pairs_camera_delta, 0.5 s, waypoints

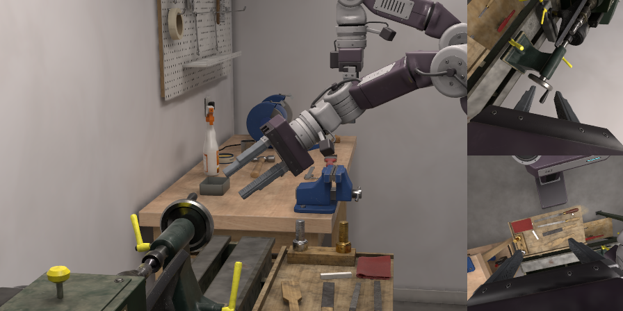R 257 -92 1655, 2 98 19, -21 19 -96, 110. L 8 51 1477, -80 59 -2, -54 -75 -38, 46. Camera 646, -2 -98 -19

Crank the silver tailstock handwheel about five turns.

R: position x=+0 y=+0 z=+0 | L: position x=-88 y=+34 z=+41 rotation rx=-10.0 ry=+14.5 rz=+16.7
